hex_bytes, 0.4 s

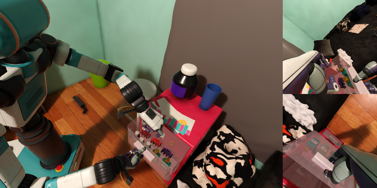R 44 659 306, 72 -1 70, 1 100 0, 9, tips 15 33 122, 21 59 122, 3 54 123, -13 57 121, -28 62 108. L 80 540 330, 14 99 -2, -79 12 60, 13, tips 18 -26 104, 17 -70 106, 6 -36 86, -9 -31 78, -18 -32 70. Camera 904, 3 67 74, 100 -5 0

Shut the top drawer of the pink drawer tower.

7F9802C368007F9800FFF8008008008008008008008008008077F18018097F080386B9AC70C9C682A6ECDE4800800800800800800800800800800800800800800800
